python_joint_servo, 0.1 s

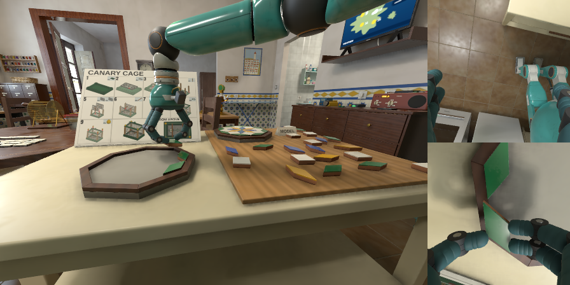R joints 118 39 -84 69 98 -83 -57, 605 -48 43, 0 1 -100, -38 92 1, 20, tips 0 -20 130, 12 18 131, -12 18 130. L joints 145 119 -77 131 -53 112 -40, 289 357 268, 0 0 -100, 0 -100 0, 126, tips 0 75 145, 12 -74 147, -12 -74 147. Torso joints 367. Base. Head -19 16. Camera 182 -30 156, 91 -31 -27, -32 -95 0
right.servo_j([2.054, 0.673, -1.467, 1.196, 1.703, -1.448, -1.002])
right.gripper.move(0.020)
right.move_thumb(0.000, -0.020, 0.130)
right.move_index(0.012, 0.018, 0.131)
right.move_middle(-0.012, 0.018, 0.130)
left.servo_j([2.534, 2.071, -1.342, 2.280, -0.922, 1.963, -0.700])
left.gripper.move(0.126)
left.move_thumb(0.000, 0.075, 0.145)
left.move_index(0.012, -0.074, 0.147)
left.move_middle(-0.012, -0.074, 0.147)
torso.move(0.367)
base.move(0.000, 0.000, 0.000)
head.move(-0.325, 0.278)

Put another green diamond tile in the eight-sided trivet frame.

right.servo_j([2.052, 0.647, -1.468, 1.166, 1.694, -1.446, -1.030])
right.gripper.move(0.006)
right.move_thumb(0.000, -0.014, 0.127)
right.move_index(0.012, 0.013, 0.128)
right.move_middle(-0.012, 0.013, 0.128)
head.move(-0.323, 0.278)
